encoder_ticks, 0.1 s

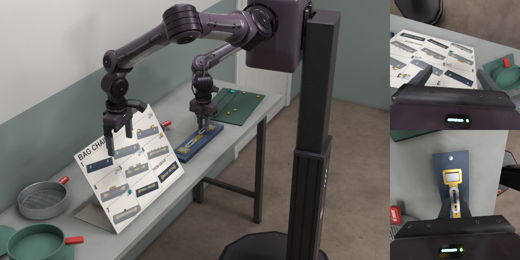R joints 31 30 -68 84 -66 -45 42, 371 -115 50, 0 0 -100, -99 16 0, 21. L joints -43 119 12 97 -53 17 117, 434 463 288, 0 0 -100, 0 100 0, 110. Torso joints 914. Base. Camera -409 1855 1259, 33 -80 -50, -93 -38 -2
2402,2394,1276,3000,1302,1533,2520,21,1554,3404,2184,3153,1449,2236,3380,110,914,0,0,2048

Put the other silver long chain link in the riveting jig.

2401,2391,1274,2994,1308,1534,2515,0,1554,3404,2184,3153,1449,2236,3380,110,914,0,0,2048
